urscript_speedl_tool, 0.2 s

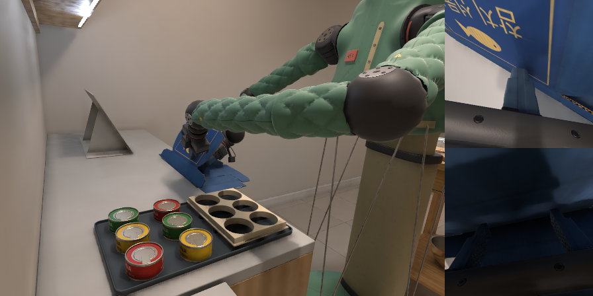R -84 337 1028, -71 56 -44, 53 0 -85, 80. L -95 275 932, -16 80 58, 54 57 -62, 0. Base. Camera 1204, 1 25 97, 100 -5 0

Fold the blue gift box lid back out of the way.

speedl(in_tool([0.001, -0.002, 0.000, 0.00, 0.00, 0.00]), a=5) # right
rq_move(70) # right
speedl(in_tool([-0.019, 0.003, 0.113, -0.57, -0.19, 0.13]), a=5) # left
rq_move(255) # left
set_base([0.000, 0.000, 0.00])
